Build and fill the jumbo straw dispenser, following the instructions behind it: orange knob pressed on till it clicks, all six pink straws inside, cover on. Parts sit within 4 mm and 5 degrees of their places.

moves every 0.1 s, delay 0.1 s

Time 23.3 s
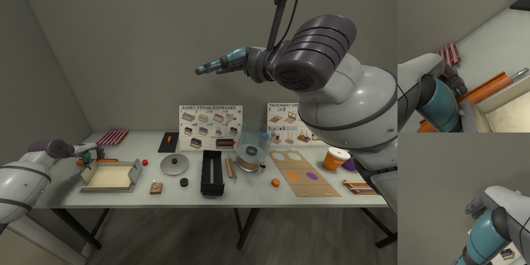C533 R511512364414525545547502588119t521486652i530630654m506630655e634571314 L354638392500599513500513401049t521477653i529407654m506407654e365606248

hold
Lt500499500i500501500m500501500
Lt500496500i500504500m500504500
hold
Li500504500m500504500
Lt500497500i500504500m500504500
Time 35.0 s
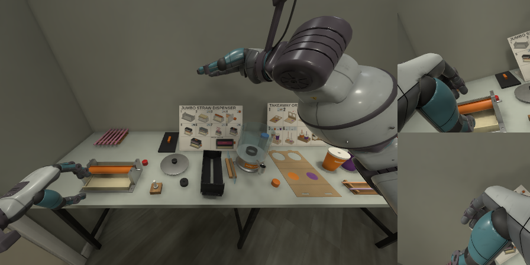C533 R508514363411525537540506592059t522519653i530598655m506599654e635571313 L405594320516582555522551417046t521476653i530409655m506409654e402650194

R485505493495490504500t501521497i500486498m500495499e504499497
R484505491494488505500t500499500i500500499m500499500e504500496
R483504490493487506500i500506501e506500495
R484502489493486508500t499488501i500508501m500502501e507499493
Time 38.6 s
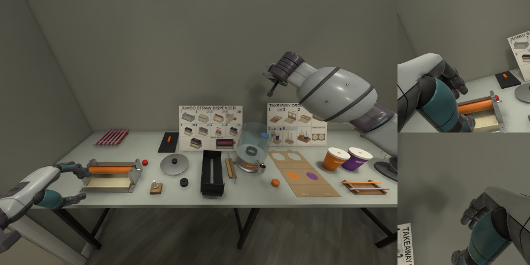C533 R609538437573550546462473589058t521519653i530597655m506597655e645559306 L405594320516582555522551417046t521476653i530409655m506409654e401650194

R502524492489515527500e493492509
R499521492489514525500e493491509
R497517491490514521500e493493508
R496511490491513518500e493493508
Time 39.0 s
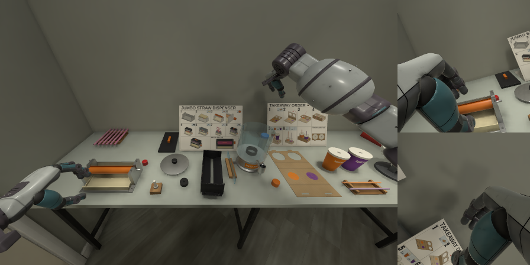C533 R609550433554582521493479598058t521519653i530597655m506597655e642555310 L405594320516582555522551417046t521476653i530409655m506409654e401650194

R496510490492512515500e495494506
R496507491493511513500e496493505
R496505493494509511500e496496504
R497503494495507509500e496497504
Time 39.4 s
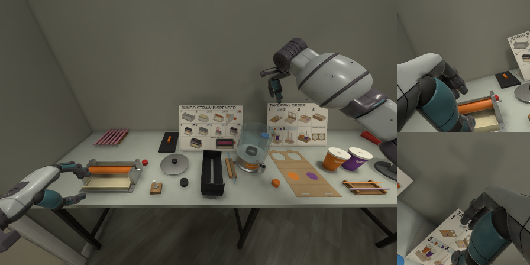C533 R607555428536593503514491599058t521519653i530597655m506597655e640552312 L405594320516582555522551417046t521476653i530409655m506409654e401650194

R497504495495505506500e497497503
R498502496497504504500e498498502
Re499499501
hold
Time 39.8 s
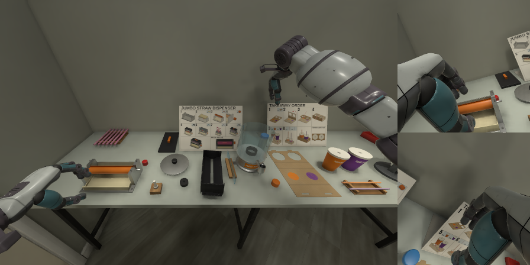C533 R605557426526596494523499597058t521519653i530597655m506597655e639552314 L405594320516582555522551417046t521476653i530409655m506409654e402650194

hold
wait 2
B499502499
B498507496
B496512494
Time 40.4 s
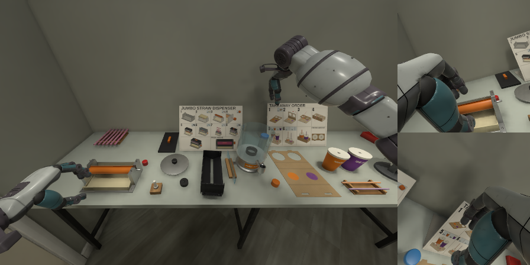C533 R605557426525597494524500597058t521519653i530597655m506597655e639552313 L405595320516582555522551417046t521476653i530409655m506409654e402651194

R498498499500500500500 L498500499 B495516491
Le502502502 B494520489
R500499499 B493523487
B491527485
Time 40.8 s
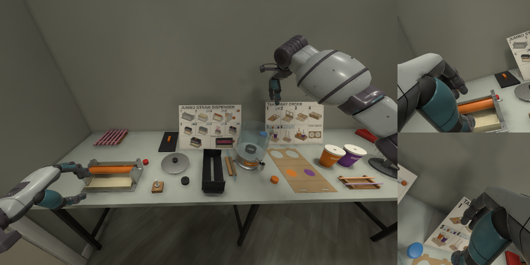C533 R605557426525597494524500597058t521519653i530597655m506597655e639552314 L405594320516582555522551417046t521476653i530409655m506409654e402651194

B490530483
B490533482
B489535481
B489537480
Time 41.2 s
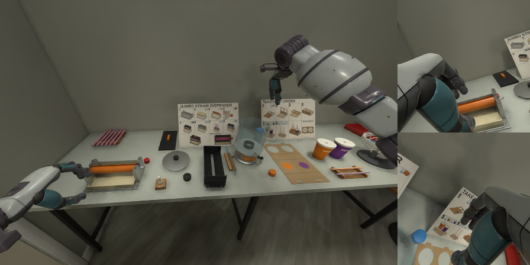C533 R605557426525597494524500597058t521519653i530597655m506597655e639552314 L405594320516582555522551417046t521476653i530409655m506409654e402651195

B488539479
B488540478
B488540478
B488539478
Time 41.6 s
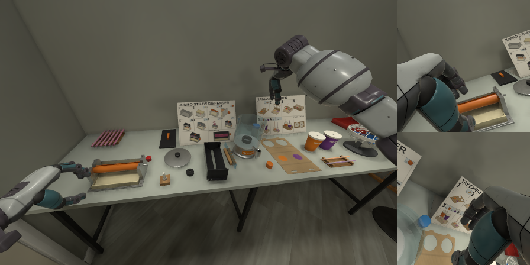C533 R605557426525597494524500597058t521519653i530597655m506597655e639552313 L405594320516582555522551417046t521476653i530409655m506409654e402651194

B488538479
B488537480
B489535481
B490533481
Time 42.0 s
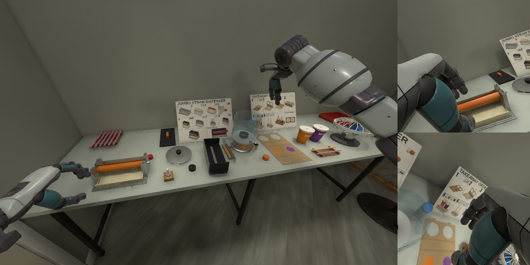C533 R605557426525597494524500597058t521519653i530597655m506597655e639552314 L405594320516582555522551417046t521476653i530409655m506409654e402651195

B491530483
B492527485
B493524487
B494520489
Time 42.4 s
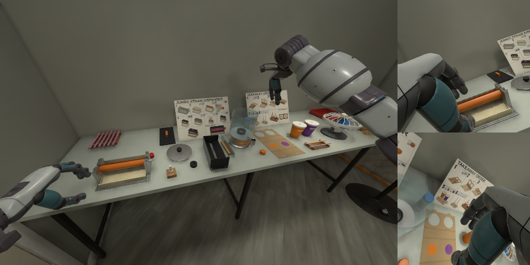C533 R605557426525597494524500597058t521519653i530597655m506597655e639552314 L405594320516582555522551417046t521476653i530409655m506409654e402651195

B495515492
B496511494
B497507496
hold
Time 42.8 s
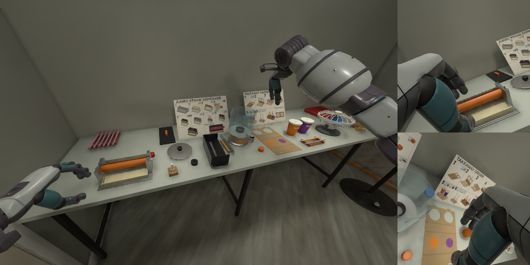C533 R605557426525597494524500597058t521519653i530597655m506597655e639552313 L405594320517582555522551417046t521476653i530409655m506409654e402651195

hold
hold
hold
hold
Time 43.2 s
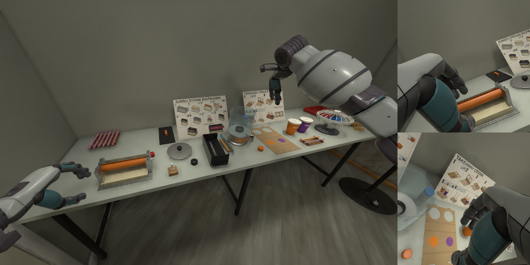C533 R605557426525597494524500597058t521519653i530597655m506597655e639552313 L405594320516582555522551417046t521476653i530409655m506409654e402651194

hold
R500515500t500501500i500499500
R500533500
R501552500
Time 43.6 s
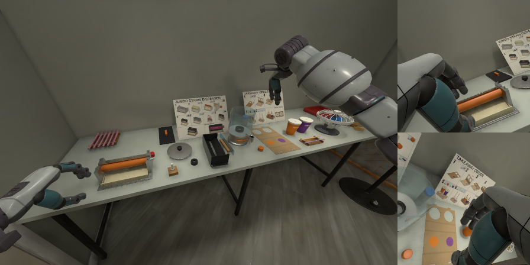C533 R605559426525597494524500597057t521519653i530597655m506597655e639552313 L405594320516582555522551417046t521476653i530409655m506409654e402651195

R501561501
R501567500e510516487
R501567499
R500566499
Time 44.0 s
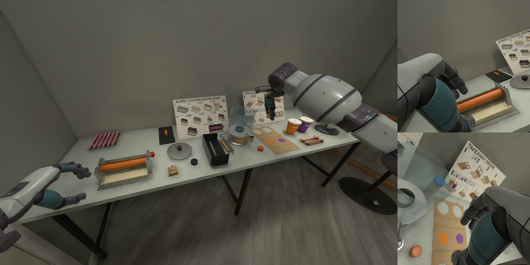C533 R605586426526596494524500597056t521520653i530596655m506597655e644561307 L405594320517582555522551417046t521476653i530409655m506409654e402651194

R500567500
R501563500
R501556500e501514494
R500541500e501508496
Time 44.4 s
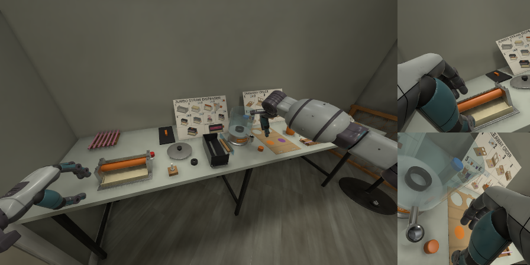C533 R605610426526596494524500597056t521520653i530596655m506597655e644568305 L405594320516582555522551417046t521476653i530409655m506409654e402651194

R500526499
R499513499
hold
hold
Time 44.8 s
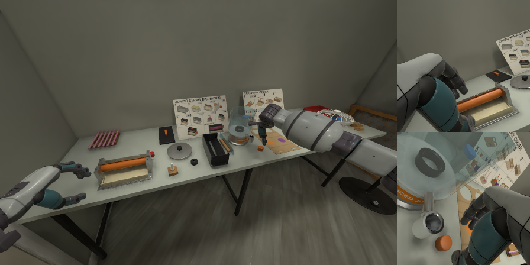C533 R605623426526596494524500597056t521520653i530596655m506597655e644571304 L405594320516582555522551417046t521476653i530409655m506409654e402651195

hold
R499512500t500503500i500497500m500496500
R498524500500500501500t500504500m500498500
R498530500t501516498i500490499m500495499
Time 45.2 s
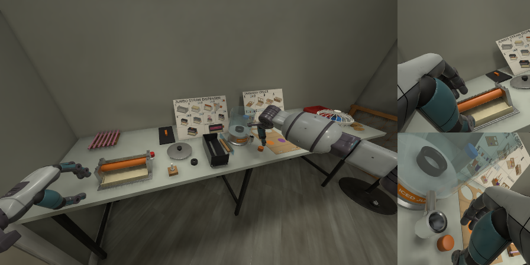C533 R605628426525597494524500597052t522522653i530594655m506594655e644572304 L405594320516582555522551417046t521476653i530409655m506409654e402651195

R500526501t500501500i500498500m500498500
R500523500t500505499i500496499m500496499
R500518500500500500500t499494501i500503500m499500500
R500513499m500501500
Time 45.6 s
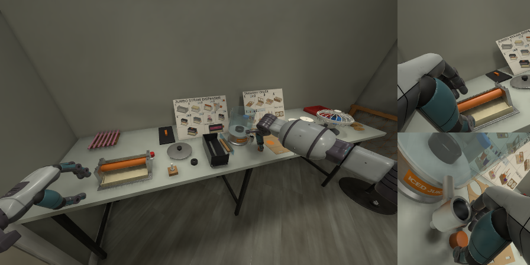C533 R605638426525597494524500597042t522528652i530589654m506591654e643576303 L405594320516582555522551417046t521476653i530409655m506409654e402651195

R500510499i500503501
R500505500
hold
hold
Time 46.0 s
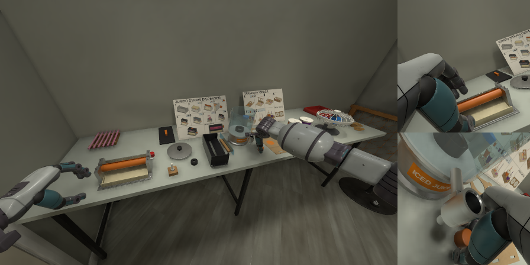C533 R605640426525597494524500597047t521524653i530592655m506592654e643577303 L405594320516582555522551417046t521476653i530409655m506409654e402651195

Rt500502500i500498500m500499500
Rt500505500i500495500m500495500
Rt500505500
Rt500505500i500495500m500495500
Rt500504500i500495500m500495500
Rt500504500i500495500
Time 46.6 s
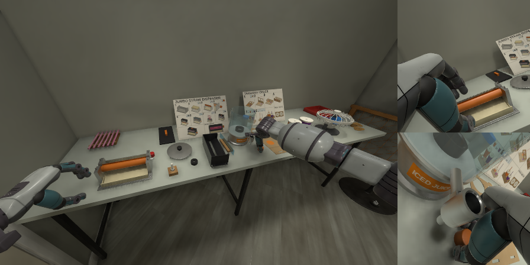C533 R605640426525597494524500597035t521531653i529586655m506586654e643577303 L405594320516582555522551417046t521476653i530409655m506409654e402651195

Rt500504500i500494500m500495500
Rt500504500i500494500m500495500
Rt500499500i500494500m500501500
Rt500507498i500495498m500498499
